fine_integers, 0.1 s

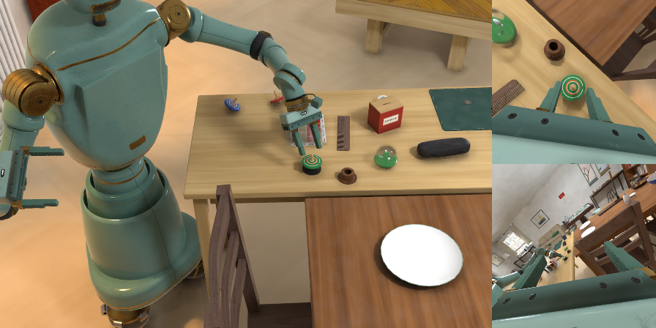R 385 -364 1081, 72 69 -7, 61 -67 -42, 110. L 583 299 836, 49 -15 -86, -30 -95 -1, 46. Base. Camera 1384 -745 1940, -54 52 -66, 73 68 -6
38482,-36350,108073,-18356,-3071,-14275,11000,58286,29927,83567,29229,-4586,8029,4600,0,0,0

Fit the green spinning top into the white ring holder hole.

38469,-36355,108082,-18350,-3077,-14282,11000,58867,29742,81993,29224,-4590,8071,4600,-1,17,-3
